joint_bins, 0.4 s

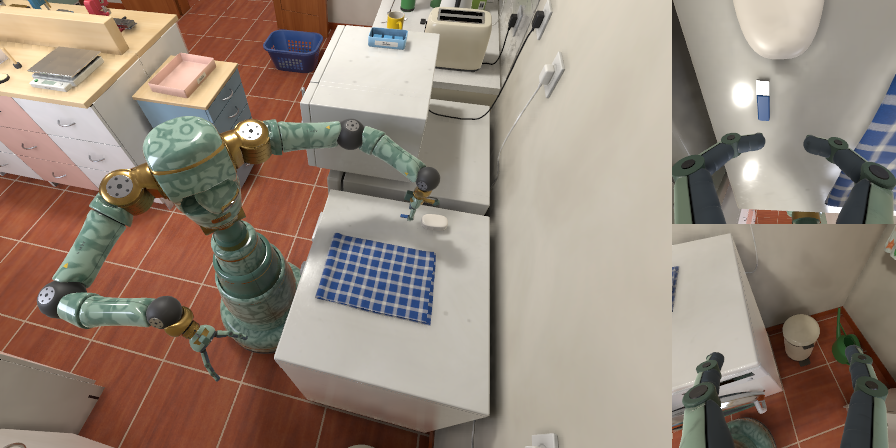R joints 71 55 -70 114 -129 49 -55, 485 -114 1002, 68 40 -62, 50 -86 0, 83, tips 0 -50 96, 0 49 97. L joints 80 75 -90 53 -81 84 -67, 333 521 902, -11 -10 -99, 71 -70 0, 24, tips 0 18 84, 0 -17 84. Torso joints 388. Camera 770 20 1784, -49 26 -83, 51 86 -3

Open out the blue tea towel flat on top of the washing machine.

128 128 128 128 128 128 128 255 128 128 128 128 128 128 131 127 129 128 126 131 130 86 128 130 131 128 125 131 128
